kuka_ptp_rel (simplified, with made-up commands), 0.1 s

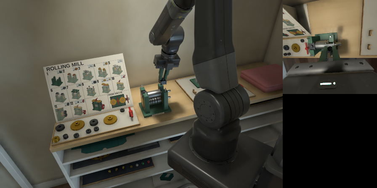R joints 16 22 113 8 30 8, 418 -154 187, 27 0 -96, -49 -86 -14, 15. Torso joints 478. Camera -110 457 629, 63 -55 -55, -70 -71 -9

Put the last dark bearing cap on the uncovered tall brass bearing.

PTP_REL {A1 -0.07, A2 0.23, A3 0.21, A4 -0.23, A5 -0.49, A6 -0.06}
GRIP(0.0)
